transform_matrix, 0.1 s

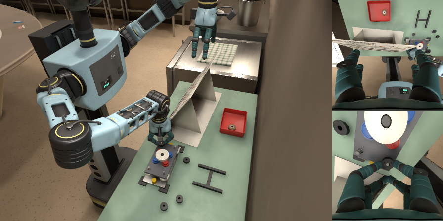R 380 -97 61, -5 10 -99, -91 -43 0, 18, tips 18 -17 130, 19 17 130, -19 5 127, -19 -5 128. L 491 89 401, 0 0 -100, 0 -100 0, 112, tips 19 66 131, 19 -66 131, -19 -66 131, -19 66 131. Base. Camera 640 -609 729, -30 68 -67, 93 37 -5
right matrix: 0.423 -0.905 -0.045 0.380 -0.900 -0.425 0.096 -0.097 -0.106 0.001 -0.994 0.061; gripper: 0.018; thumb: 0.018 -0.017 0.130; index: 0.019 0.017 0.130; middle: -0.019 0.005 0.127; ring: -0.019 -0.005 0.128
left matrix: 1.000 0.000 -0.002 0.491 0.000 -1.000 0.001 0.089 -0.002 -0.001 -1.000 0.401; gripper: 0.112; thumb: 0.019 0.066 0.131; index: 0.019 -0.066 0.131; middle: -0.019 -0.066 0.131; ring: -0.019 0.066 0.131
base: 0.000 0.000 0.000

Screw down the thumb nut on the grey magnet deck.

right matrix: 0.115 -0.993 -0.014 0.385 -0.988 -0.116 0.105 -0.095 -0.106 0.002 -0.994 0.061; gripper: 0.003; thumb: 0.019 0.009 0.116; index: 0.019 -0.019 0.107; middle: -0.019 -0.023 0.107; ring: -0.019 0.024 0.106
left matrix: 1.000 0.000 -0.003 0.491 0.000 -1.000 0.001 0.088 -0.003 -0.001 -1.000 0.401
